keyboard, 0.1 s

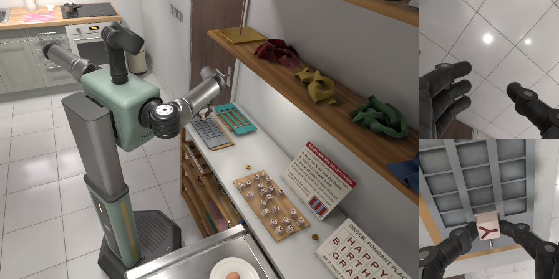R 22 1013 1395, -12 99 0, -93 -11 -36, 18, tips 0 -19 144, 23 89 140, 0 17 146, -23 89 140. L -727 1109 1555, -1 100 -1, -87 0 49, 40, tips 0 29 145, 23 -28 147, 0 -28 147, -23 -28 147. Base. Camera 1104, 4 66 75, 100 -6 0

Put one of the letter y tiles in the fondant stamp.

R> d2 f3 j1 x15
